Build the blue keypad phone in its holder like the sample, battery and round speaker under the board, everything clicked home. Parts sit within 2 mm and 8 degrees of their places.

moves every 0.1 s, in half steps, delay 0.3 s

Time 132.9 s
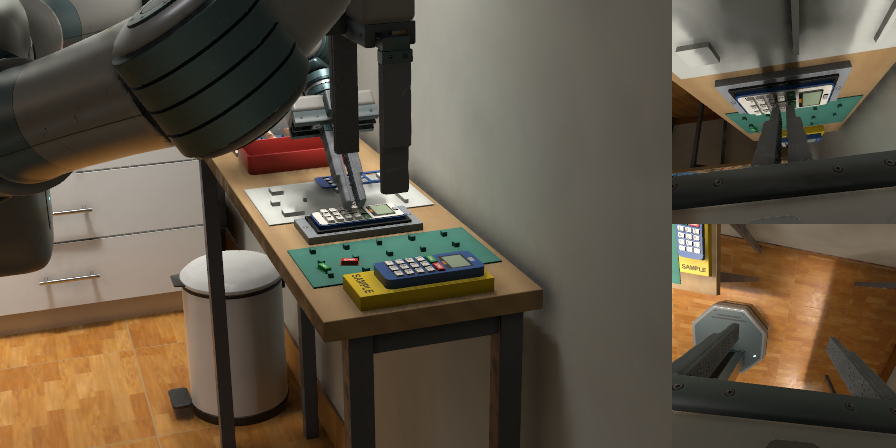C520 R503578502500600500529500404128e475536425 L501630629519571432596500527008e416573720

L498502499
L498504499
hold
L497502501
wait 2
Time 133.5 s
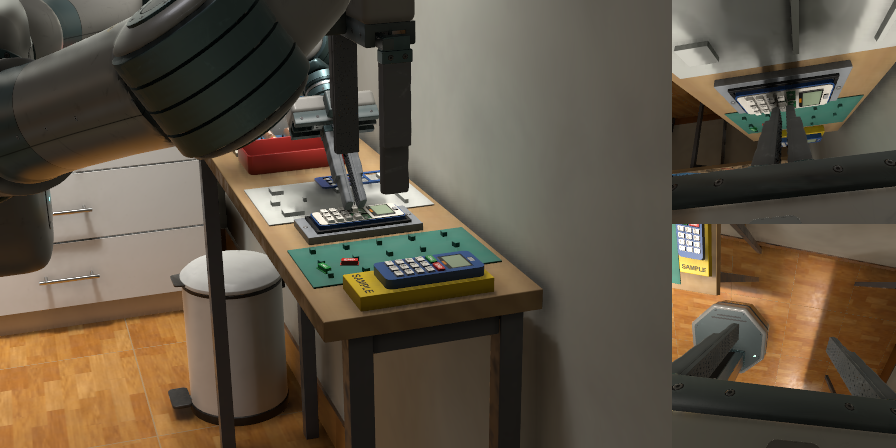C520 R503578502500600500529500404128e475536425 L501630628519571432596500527008e416573719

hold
L498498499500500500508
hold
hold
hold
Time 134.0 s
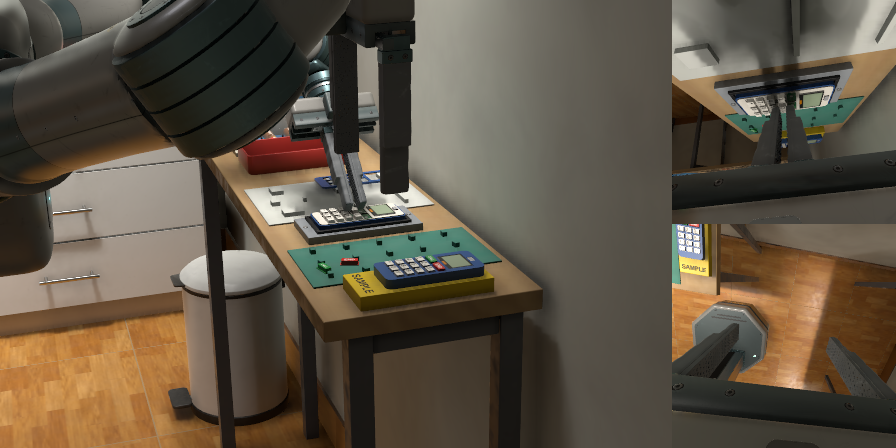C520 R503578502500600500529500404128e475536425 L501631629519571432596500527008e416573719

hold
L497490501
L498482499
L495480487502498501500
L490486469506496501500
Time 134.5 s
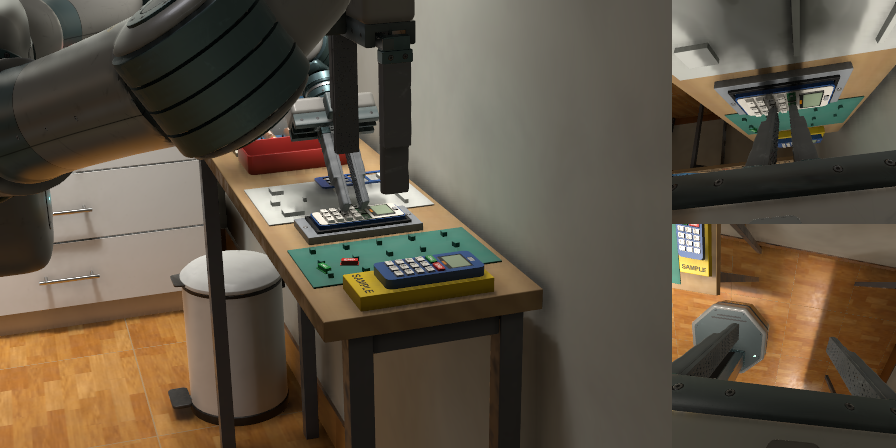C520 R503578502500600500529500404128e475536425 L501631628519571432596500527016e416573719

L483492441510490502500
L477498414515486505500
L471504393517482506500e568452468
L469508384519480507500e588444453
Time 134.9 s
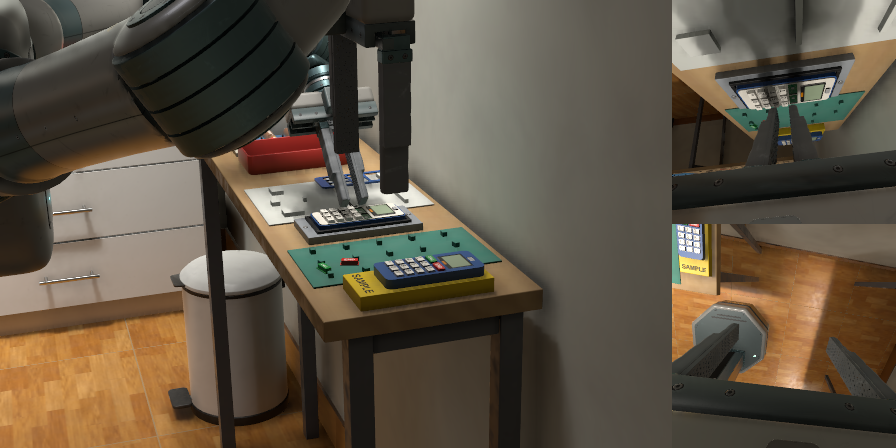C520 R503578502500600500529500404128e475536425 L500629626520572433596500528016e417572719

L466514380519480507500
L466518380520478509500
L468522385518480509500
L472522396516480508500
